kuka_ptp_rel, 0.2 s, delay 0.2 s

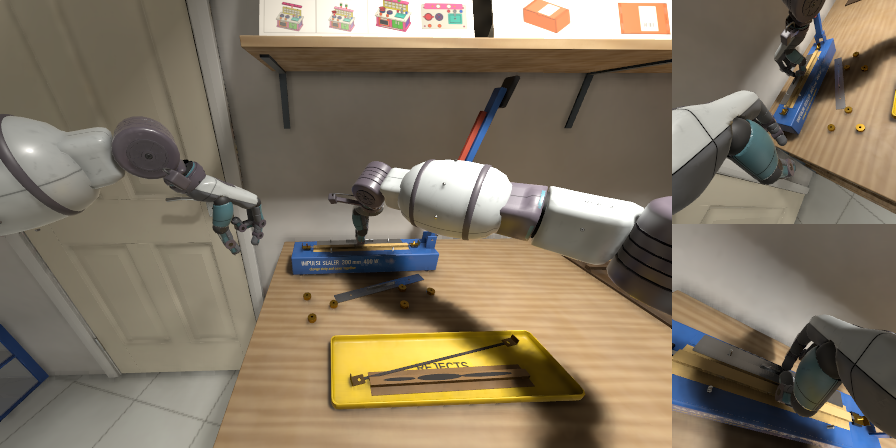R joints 130 18 -93 82 61 -69 62, 900 99 81, 1 0 -100, 99 16 1, 0, tips 24 46 132, 27 70 136, 9 56 79. L joints -28 101 78 121 91 -64 18, 655 339 180, 0 0 -100, -90 43 0, 14, tips 22 -33 153, 23 -82 154, 9 -54 93. Torso joints 289. Base. Head 14 26. Camera 265 22 449, 87 22 -44, 24 -97 0

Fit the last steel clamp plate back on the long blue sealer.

R: PTP_REL {A1 1.13, A2 4.16, A3 -0.09, A4 6.56, A5 -0.25, A6 0.57, A7 0.44}
R: GRIP(0.4)
R: SET_thumb({thumb_x -0.2, thumb_y -1.2, thumb_z 0.4})
R: SET_middle({middle_x 0.0, middle_y -0.1, middle_z 4.1})
L: PTP_REL {A1 -0.02, A2 0.06, A3 -0.02, A4 0.00, A5 -0.04, A6 0.01, A7 0.06}
L: GRIP(14.8)
